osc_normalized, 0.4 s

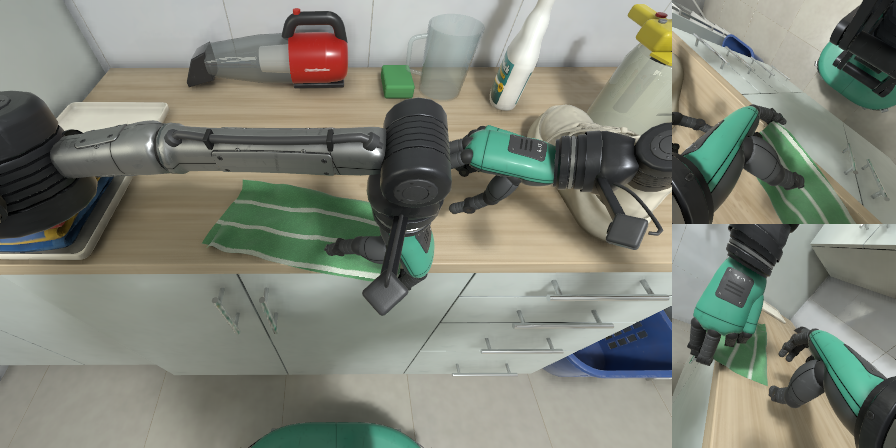R 439 -147 958, 20 45 -87, 35 80 50, 49, tips 15 15 124, 23 79 125, 6 79 125, -10 40 66, -21 39 59. L 349 -38 914, 29 52 -80, 12 81 57, 87, tips 15 4 124, 24 -98 125, 7 -98 125, -10 -40 66, -22 -39 60. Base. Head 0 46. Camera 131 0 1293, 60 0 -80, 0 -100 0

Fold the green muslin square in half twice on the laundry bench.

[0.000, 0.000, 0.000, 0.000, 0.000, 0.000, -0.02, 0.000, 0.000, 0.000, 0.000, 0.000, 0.000, 0.000, 0.000, 0.000, 0.000, 0.000, 0.000, 0.000, 0.000, 0.000, 0.020, -0.015, 0.033, 0.011, 0.051, -0.015, -0.81, 0.000, 0.000, 0.000, 0.000, 0.000, 0.000, 0.000, 0.000, 0.000, 0.000, 0.000, 0.000, 0.000, 0.000, 0.000, 0.000, 0.000, 0.000, 0.000, 0.000]
